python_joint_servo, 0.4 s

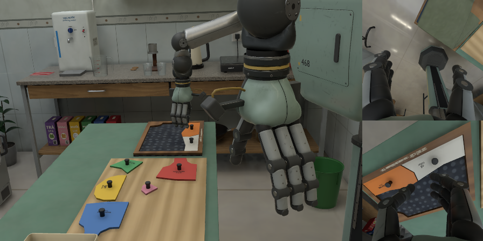R joints 80 102 -97 101 -73 0 38, 300 -617 84, 1 1 -100, 63 77 1, 32, tips 0 -26 145, 23 24 147, 0 24 146, -23 24 147. L joints 147 53 -132 125 -78 29 -109, 422 296 315, 0 0 -100, 14 -99 0, 126, tips 0 76 145, 23 -74 147, 0 -74 147, -23 -74 147. Torso joints 738. Base. Camera 650 734 570, -23 -92 -33, -97 26 -4
right.servo_j([1.395, 1.782, -1.689, 1.758, -1.269, -0.007, 0.656])
right.gripper.move(0.032)
right.move_thumb(0.000, -0.026, 0.145)
right.move_index(0.023, 0.024, 0.147)
right.move_middle(0.000, 0.024, 0.146)
right.move_ring(-0.023, 0.024, 0.147)
left.servo_j([2.565, 0.922, -2.304, 2.188, -1.359, 0.508, -1.895])
left.gripper.move(0.126)
left.move_thumb(0.000, 0.076, 0.145)
left.move_index(0.023, -0.074, 0.147)
left.move_middle(0.000, -0.074, 0.147)
left.move_ring(-0.023, -0.074, 0.147)
torso.move(0.738)
base.move(0.000, 0.000, 0.000)

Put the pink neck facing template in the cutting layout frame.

right.servo_j([1.370, 1.605, -1.630, 1.909, -1.317, -0.063, 0.680])
right.gripper.move(0.033)
left.servo_j([2.566, 0.923, -2.304, 2.190, -1.359, 0.508, -1.895])
